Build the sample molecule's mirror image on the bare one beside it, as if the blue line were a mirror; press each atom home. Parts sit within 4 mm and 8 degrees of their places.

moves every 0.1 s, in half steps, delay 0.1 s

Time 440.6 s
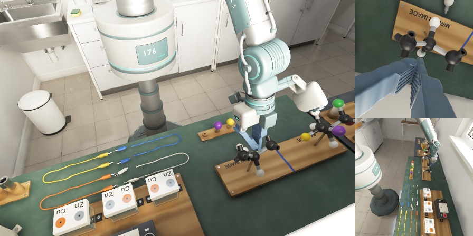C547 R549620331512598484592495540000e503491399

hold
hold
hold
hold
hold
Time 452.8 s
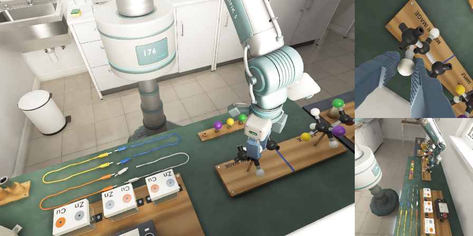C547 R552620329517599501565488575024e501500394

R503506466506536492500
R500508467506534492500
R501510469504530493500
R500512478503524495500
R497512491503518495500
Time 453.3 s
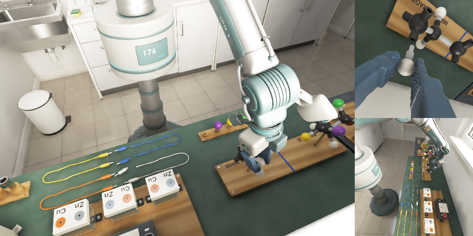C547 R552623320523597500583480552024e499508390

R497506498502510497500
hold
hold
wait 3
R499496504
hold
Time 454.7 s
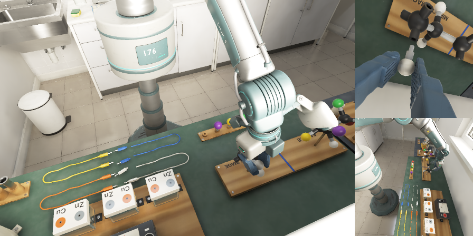C547 R552625321524597500585479548024e499507390

R493506514
R494506516500500500500
R494508516
R492512519
R493516522
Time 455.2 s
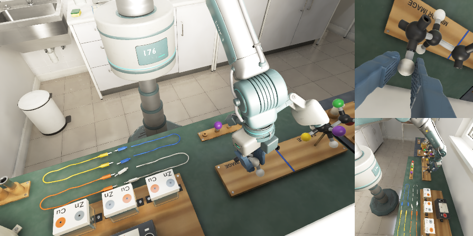C547 R550627323524597499585480549024e499505391

R492524526
R490528529
R489528531
R490528529
R490528529
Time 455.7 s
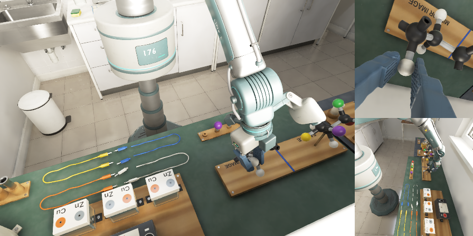C547 R550627324525597496584480550023e499504391

hold
R491526528
R494516520
R496504509
R499498504
R499496502
R500494500
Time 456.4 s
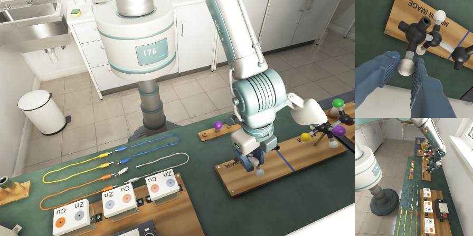C547 R550627324523597499585480549024e499505391

hold
hold
R500494500500500500520
hold
hold
R500496500
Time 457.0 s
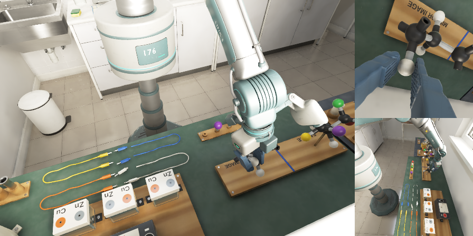C547 R551627324523597500585480549033e499506390

hold
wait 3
R502496504
R504490505
R499472509
R488456514496502499500
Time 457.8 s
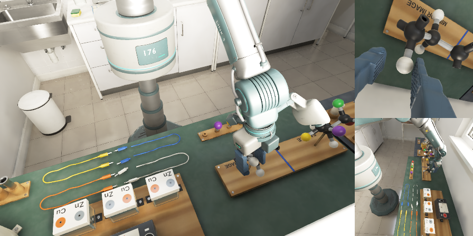C547 R551625324523597500585480549044e499504391

R481464536486504500500
R478488562477504502500
R478512584470506502500
R479528594466508501500
R481538598465510498500
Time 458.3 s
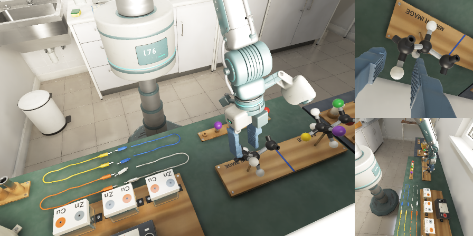C547 R546622338523595481587489548044e501485401

R482542596466510497500
R482546596466510494500
R478548595466512494500
R481548593464512493500
R484548593462512492500
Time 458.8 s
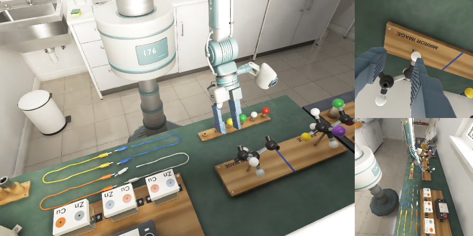C547 R542634363523583450591499541044e516490411

R485548591462510489500
R485546588463508487500
R483548580464504486500
R482550570468500486500
R486550546478500490500
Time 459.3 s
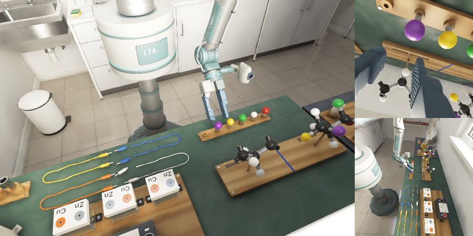C547 R538648387528560425594501535044e539520427

R492544523487500494500
R497526508
hold
hold
R497498501
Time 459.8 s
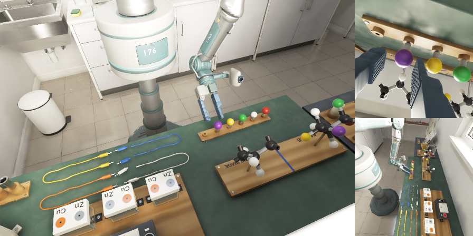C547 R537656391530553421594500535044e542531432

hold
hold
R498498499
R497498498
R497498498
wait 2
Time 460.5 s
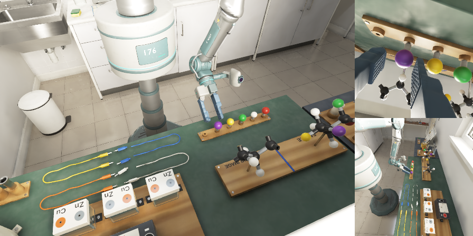C547 R537656391530553421594500535044e542531431

R507510483
R513522466
R516526458
R512520464
R503512481
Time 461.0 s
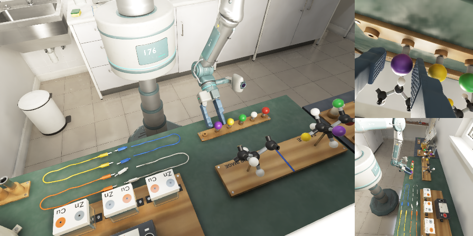C547 R540661384530553421594500535044e539535425

R496502492
hold
hold
hold
R499496502500500500460
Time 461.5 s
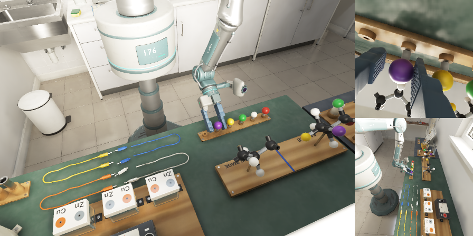C547 R540662382530553421594500535044e538536424

R499496502500500500460
R497498501500500500460
R497498501500500500490
R497498501500500500490
R499498502500500500490
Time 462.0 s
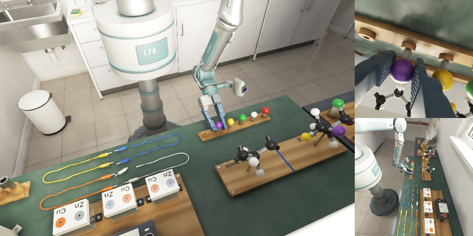C547 R540662382530553421594500535029e538535424

hold
hold
hold
hold
R497484501
R498466499501500498500
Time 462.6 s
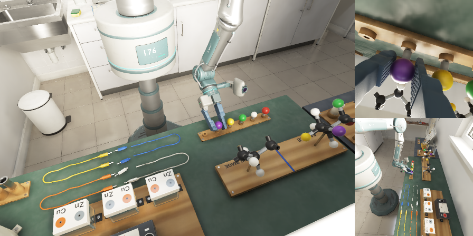C547 R540661382530553421594501535029e538534424

R503450488508500503500
R510440473516500508500
R517432456526500512500
R523426448530498513500
R530426441536494512500
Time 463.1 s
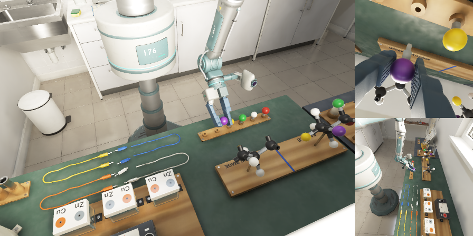C547 R544645374525567430593502536029e530508418

R538426436538492508500
R543428432540488505500
R547430433538486504500
R551436431538484504500
R554442430538484501500
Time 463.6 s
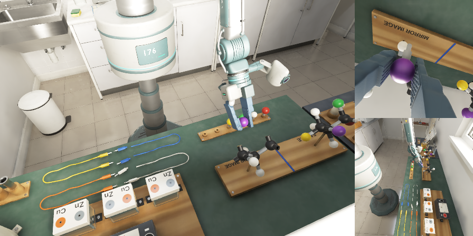C547 R556627356526588460589494545029e513485411

R556450427538484501500
R554460426537486503500
R553474427534490506500
R550486432533494505500
R543502442526498505500
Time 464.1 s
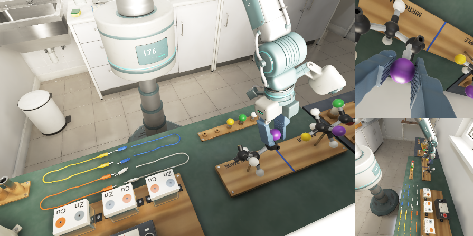C547 R570619336524597493585482550029e509498400

R537518455519500503500
R527530474511500502500
R517534489506500499500
R507522500501500498500
R501506503
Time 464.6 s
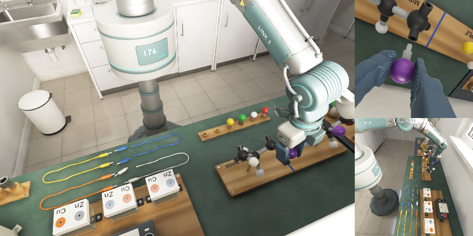C547 R577627328522597504585479548029e512521395

hold
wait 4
R498496503
hold
hold
R496498509
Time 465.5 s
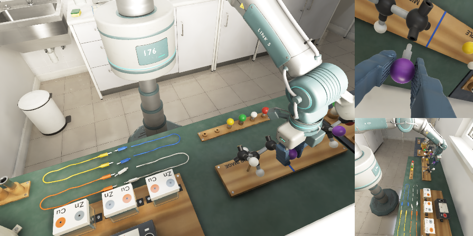C547 R577626329522597503585479548029e512521395

R496500514
R494502516
R493506514502498501500
R492506516
R491508518
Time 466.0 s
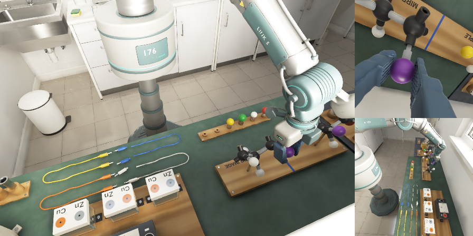C547 R576628332522598504585479549029e512519396

R492510519
R491516521
R491522525502502501500
R490528529
hold
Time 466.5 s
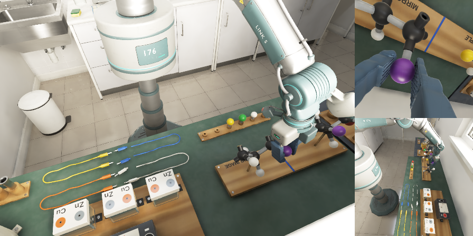C547 R576629332522597502585480549029e512516397

hold
R492514519
R494504508
R498498503
R499494502
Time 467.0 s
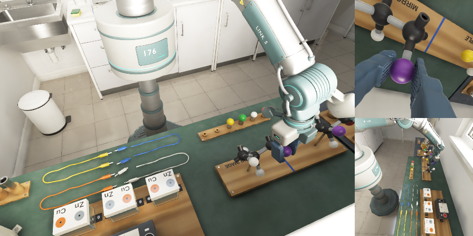C547 R576629332522598503585480549029e512517396

R499492502
hold
hold
R499492502500500500515
hold
hold
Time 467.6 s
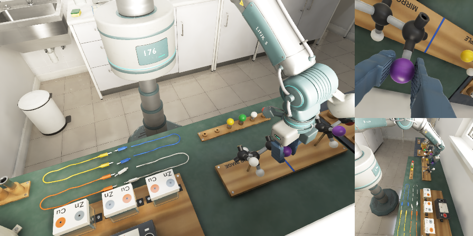C547 R576628332522598503585480549044e512518396

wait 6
R496500502
hold
hold
hold
R501496503
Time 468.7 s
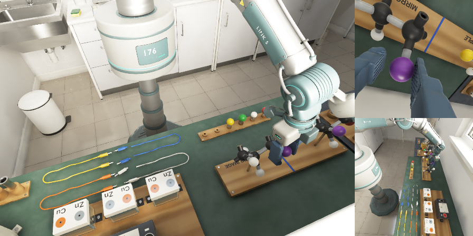C547 R576629332521598504585480549044e512518396

R502490504
R499472504
R491456506497502498500
R487458516488506497500
R485474531479508496500
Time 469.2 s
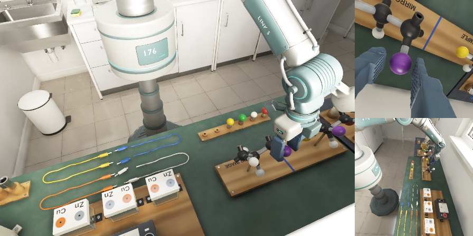C547 R575622334523597499586480548044e512508398

R484488542473508494500
R481496547472510491500
R478504555469510489500
R471512558467512488500
R468516563467512488500
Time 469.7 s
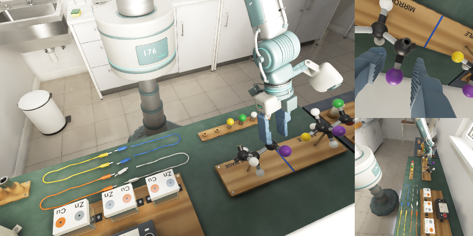C547 R570623347530591471588485544044e513488408

R464520562468512486500
R457524565467510485500
R453528567466510487500
R451530571464512488500
R453534574463510490500
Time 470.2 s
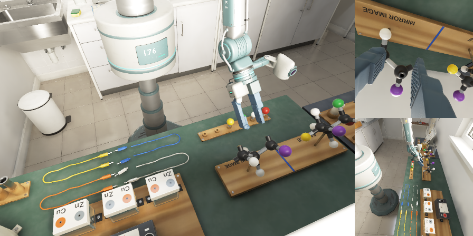C547 R560630365537574443591486540044e521490416

R458538578462508492500
R463540581463506495500
R472542582462502496500
R483542580462500496500
R491546571460502495500
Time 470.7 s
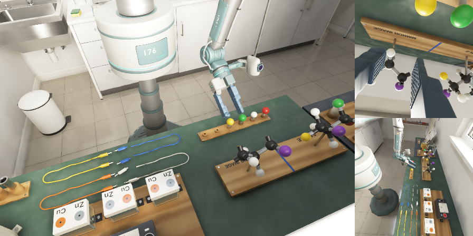C547 R552640386538549422591494541044e540516431

R495548562461504493500
R492550545466508494500
R488552528471510493500
R487550516480508494500
R490544508488504497500
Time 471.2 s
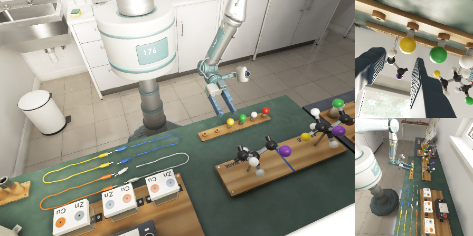C547 R550654397535523409593500536044e548548451

R495524504
R497508501
hold
R497498501
hold
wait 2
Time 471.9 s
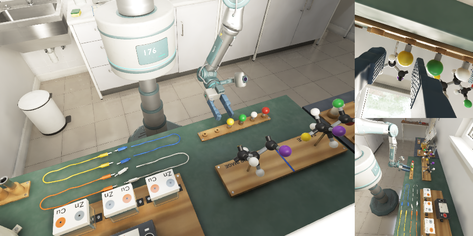C547 R550658397534521408594500535044e547553452

R500496500
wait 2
R497498501
hold
R499498497497500498500
R500500493491500496500
R499502490484500494500
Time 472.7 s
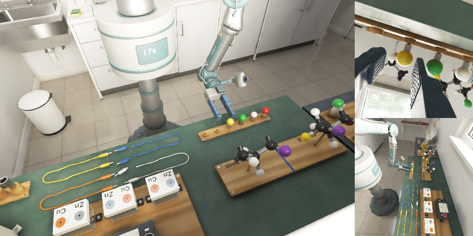C547 R551658397535519408594500535044e547555452

R499502490481500492500
R504502483483500493500
R510500471487500494500
R514500461
R511500462497500498500
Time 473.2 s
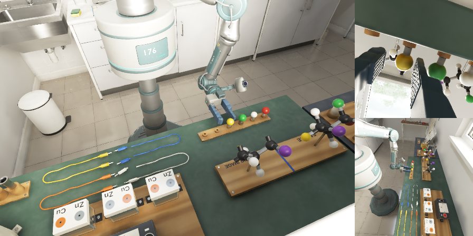C547 R553659391535504406594500535044e543564447

R508498474
R499496490500498500500
R496496499
hold
hold
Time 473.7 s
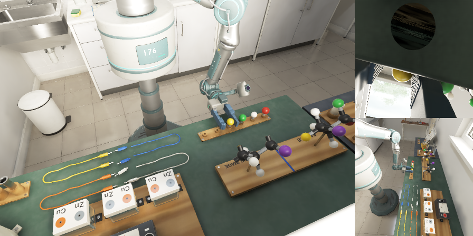C547 R554659386535504407594500535044e542564444

R498498499500500500460
R497498501500500500460
R497498501500500500460
R497496501500500500460
hold
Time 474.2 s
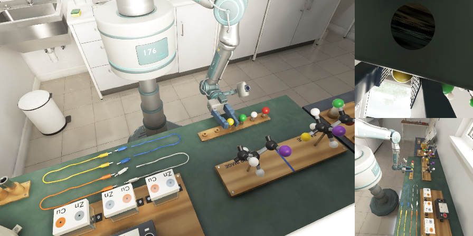C547 R554659386535504407594500535025e542564443

hold
hold
hold
R499484502
R499470502
R503470502503496507500
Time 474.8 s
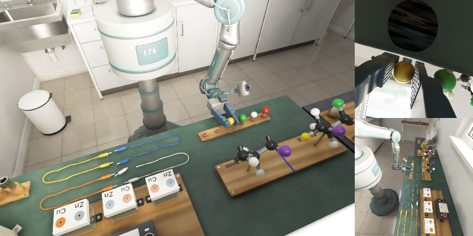C547 R554656386535504407593500535025e543561443

R507480500506490516500
R506490494511486524500
R505498489513486528500
R501500477516484527500
R500500464520484528500
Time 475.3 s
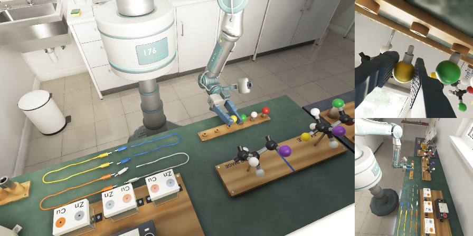C547 R556655384543521412587515547025e542549435

R500498450524484525500
R505496441528484523500
R515494441529482522500
R525492447527480520500
R536492457526476519500
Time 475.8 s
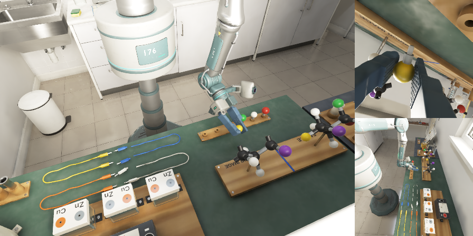C547 R559654369549549428574520564025e531529414

R540492464523474520500
R541490474520472520500
R542490484517472521500
R539492492516472523500
R535494494513472523500
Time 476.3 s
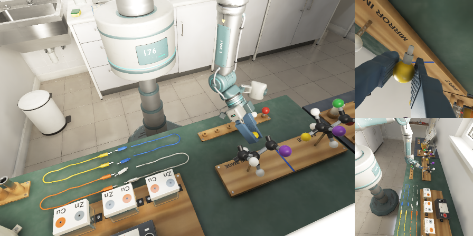C547 R571653363552570451551521583025e524515408

R530492498511472524500
R526494500509472525500
R522494503506474528500
R518496502505474529500
R515494503503474528500
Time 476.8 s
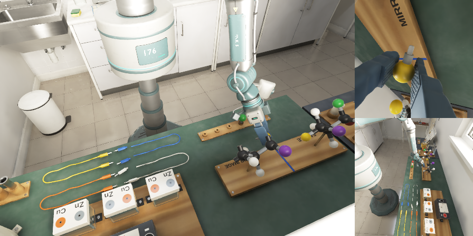C547 R578653363543584468523524594025e524510408

R512494501500476529500
R507496500499476531500
R504496501496478531500
R501496498496478531500
R498496496493480532500
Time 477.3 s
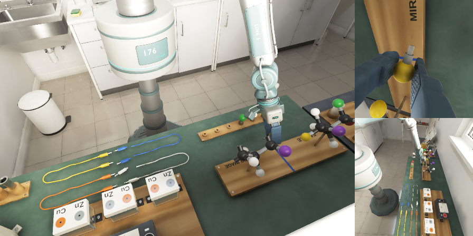C547 R580652362524594474495528596025e527511412

R497496493491480532500
R497496491491482532500
R496496488488484533500
R497496486486484532500
R496498485486484532500
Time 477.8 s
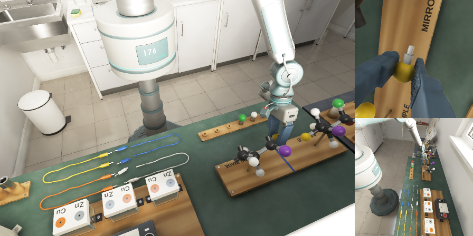C547 R580652359501594467470531590025e532517416

R495496482485486531500
R494496479483490529500
R493494478481490528500
R494492477480492527500
R493492474478494526500
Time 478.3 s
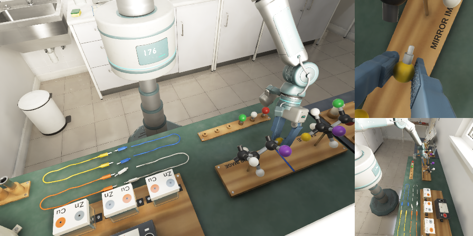C547 R580651353480586452452534581025e536529421

R493492474478496526500
R493490474477498523500
R488486478482498517500
R487486484485498512500
R489488491
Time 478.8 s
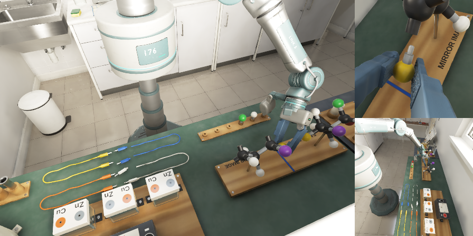C547 R578649346467571438444538574025e538541424

hold
hold
hold
R493492500499500502500
R489486498498500503500
R488484497
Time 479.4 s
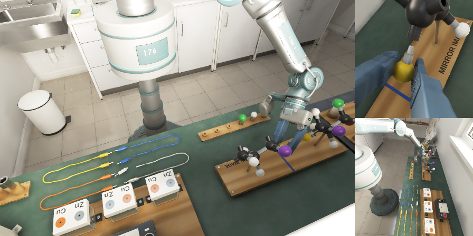C547 R577648345466570437443538573025e538541424

R485486497
R483486496
R480484494
R479480496500500500500
R479482496
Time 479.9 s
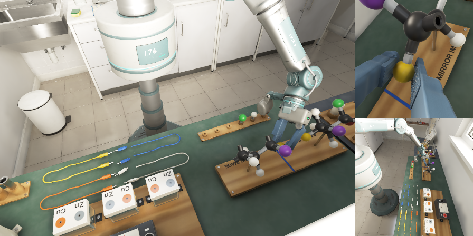C547 R574646344466569437442538573025e537535423

R476478493
R472474491
hold
hold
R485482497
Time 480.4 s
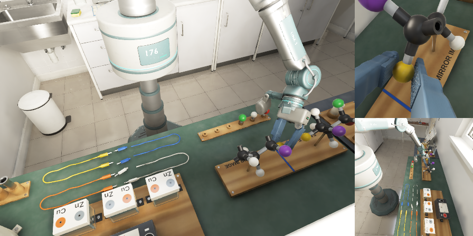C547 R574646344466570437440536572025e537532422

R494490501
R499494502
R501496503
R501496503
hold
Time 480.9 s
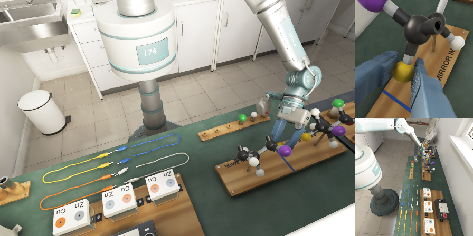C547 R574646344465569437441536572025e537536423

hold
R499498502499504497519
hold
hold
hold
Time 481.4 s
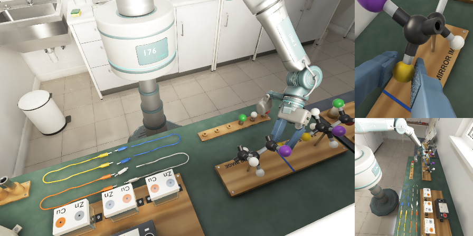C547 R574646344465570437442536573031e537537423

hold
R500496500498500499500
hold
hold
R499498504
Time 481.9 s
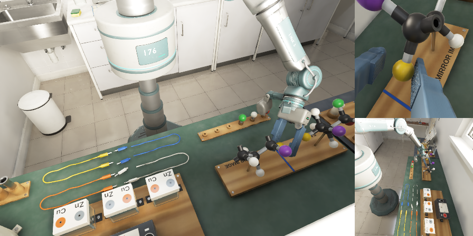C547 R574646345465569437442537573044e537537423

R498496511
R504482522
R511466534502502497500
R514460540505506489500
R508466542509510482500
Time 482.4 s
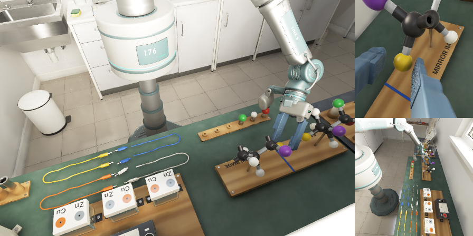C547 R577641351466571438445538574044e539529426

R503476535513514477500
R499484531514518476500
R497490527515520474500
R496492524515522474500
R495496523515522474500
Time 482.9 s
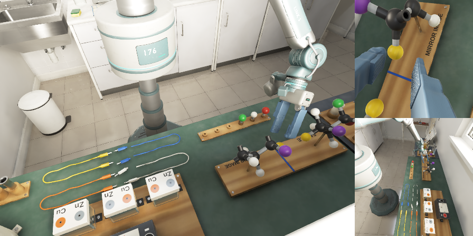C547 R577637359475584453467539586044e537515425

R492500523515524474500
R492502523515526474500
R492502523515526474500
R493504524512526474500
R492506526512526474500
